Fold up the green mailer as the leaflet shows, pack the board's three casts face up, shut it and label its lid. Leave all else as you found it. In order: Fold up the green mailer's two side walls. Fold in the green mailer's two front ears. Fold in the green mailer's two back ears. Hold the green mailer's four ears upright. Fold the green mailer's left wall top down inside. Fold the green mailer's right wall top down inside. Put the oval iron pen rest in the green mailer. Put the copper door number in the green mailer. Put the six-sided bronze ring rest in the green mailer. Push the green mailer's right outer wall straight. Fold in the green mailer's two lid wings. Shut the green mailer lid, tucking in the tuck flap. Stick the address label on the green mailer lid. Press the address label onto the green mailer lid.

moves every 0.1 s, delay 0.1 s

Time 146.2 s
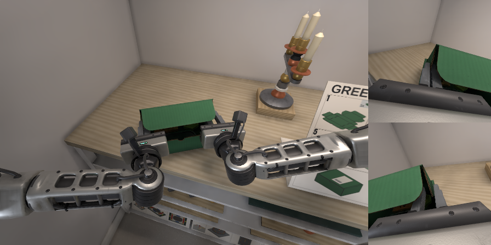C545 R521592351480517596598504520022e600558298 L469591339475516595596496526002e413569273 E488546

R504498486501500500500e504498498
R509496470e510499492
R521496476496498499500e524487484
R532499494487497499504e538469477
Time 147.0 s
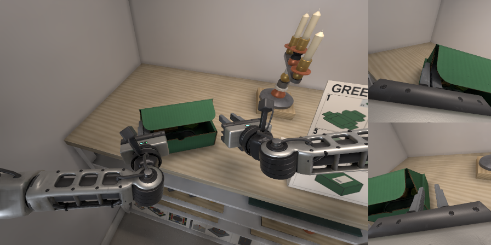C545 R533587347475544586596502527026e615540289 L469590339475516595596496526002e413569273 E488546

R498487514479489488500
R495486512479487487500
R494485510479485487523
R492484508480480485500
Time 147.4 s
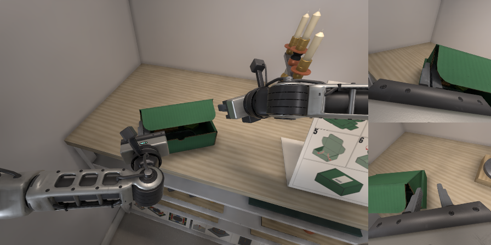C545 R533582352473569568591496541038e615533291 L469591339475516595596496526002e413569273 E488546

R488482504480473482500
R485479500479467480521
R482477498477463479500
R476481495475459480514
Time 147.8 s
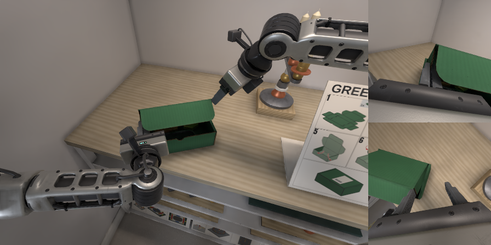C545 R528574354475591534568491573082e605524301 L469591339475516595596496526002e413569273 E488546

R467491491475458484500
R459502487476458489511e429496532
R455511486476460492500e423504525
R459518487479466494503
